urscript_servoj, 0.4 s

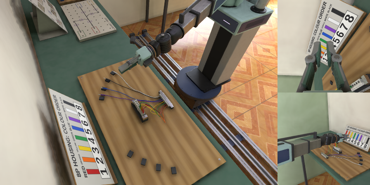R joints -19 81 100 95 -82 -12 -27, 883 237 190, 98 11 -18, -13 -38 -92, 11. Torso joints 658. Camera 1098 769 747, -30 -54 -78, -88 47 1
servoj([-0.3327, 1.4124, 0.100, 0.095, -1.4254, -0.2148, -0.4787])
rq_move(226)
set_torso([0.658])

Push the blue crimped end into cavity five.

servoj([-0.4114, 1.4448, 0.123, 0.118, -1.1347, -0.7108, -1.1347])
